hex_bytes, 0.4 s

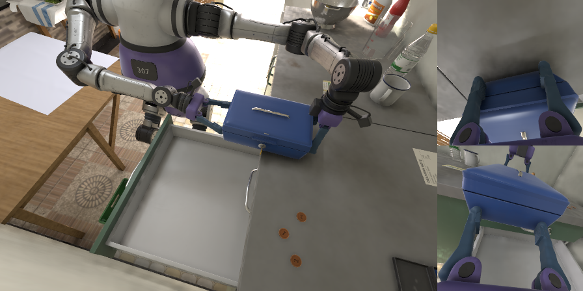R 37 477 442, 95 14 -29, -29 0 -96, 100. L 297 461 363, -1 100 0, -29 0 -96, 100. Camera 790, 3 82 57, 100 -3 0

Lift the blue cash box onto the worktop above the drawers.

8057FC81E8008008000008BF801800800800800000
